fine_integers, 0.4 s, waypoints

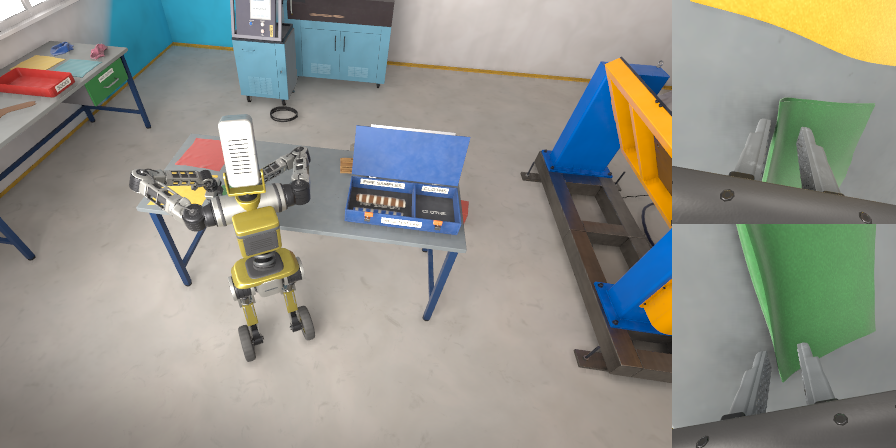R 317 -78 29, 29 -17 -94, 81 -47 34, 28. L 426 113 30, 30 -17 -94, 82 -47 34, 28. Base. Camera -1125 105 1386, 63 -27 -73, -37 -93 2
31714,-7817,2883,24523,14103,2444,2800,42615,11303,2968,24473,14195,2485,2796,0,0,0

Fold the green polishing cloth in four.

31108,-7292,6563,25771,13529,1965,3100,41999,11623,5828,24984,14477,2107,3096,-2,-2,0
